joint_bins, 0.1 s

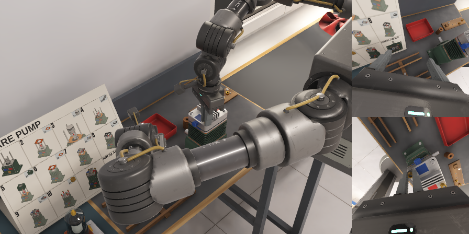R joints 97 -15 -107 88 -71 8 -49, 428 92 215, 0 0 -100, 88 -47 0, 12. L joints 85 64 -114 118 -23 -16 -94, 519 280 196, 48 -46 -75, -69 -72 0, 94. Torso joints 850. Camera -101 934 1128, 45 -59 -67, -79 -61 0

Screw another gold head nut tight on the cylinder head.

129 128 127 128 129 129 169 22 128 128 128 128 128 128 128 218 128
